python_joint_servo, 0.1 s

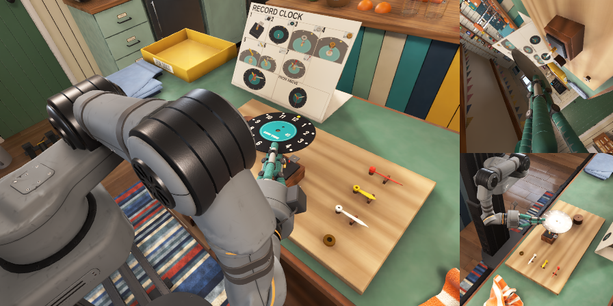R joints -16 102 68 109 27 102 -119, 475 -116 1017, 82 57 -12, -10 -7 -99, 5. Torso joints 830. Base. Camera 152 -400 1452, 41 58 -70, 72 -68 -14
arm.servo_j([-0.277, 1.780, 1.181, 1.906, 0.475, 1.779, -2.075])
arm.gripper.move(0.005)
torso.move(0.830)
base.move(0.000, 0.000, 0.000)

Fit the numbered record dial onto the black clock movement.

arm.servo_j([-0.177, 1.729, 1.203, 1.808, 0.391, 1.857, -2.050])
arm.gripper.move(0.000)
